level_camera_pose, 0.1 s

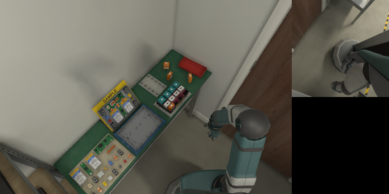R 308 1216 455, -34 80 50, 45 60 -66, 26, tips 15 33 125, 23 73 101, 5 75 107. Base. Camera 2134, -4 87 49, 100 5 0
R577804364466580550545560434026t500500500i500500500m500500500 B500500500

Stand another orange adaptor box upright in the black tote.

R577804364467580550544560433026i500501500m500501500 B523499434
